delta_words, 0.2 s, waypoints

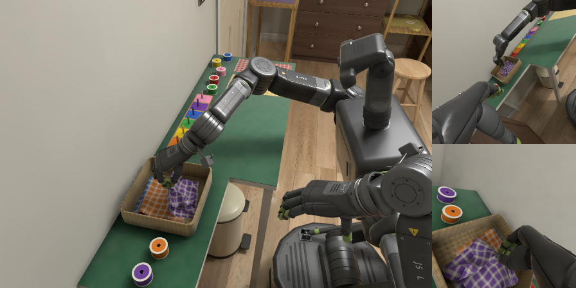R -142 700 611, -9 100 2, -97 -9 -21, 0, tips 16 40 125, 21 54 125, 5 52 123, -12 63 122, -28 65 109. L 193 515 350, 0 100 0, 81 0 -59, 96, tips 15 12 123, 21 -106 124, 4 -106 125, -13 -107 122, -28 -104 102. Base. Camera 1598, 0 67 75, 100 1 0

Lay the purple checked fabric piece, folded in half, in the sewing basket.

R left 15 down 8 away 3 cw 1 tipleft 1t501506497i500495498m500498499r500500500l500500500 L right 0 B500500500
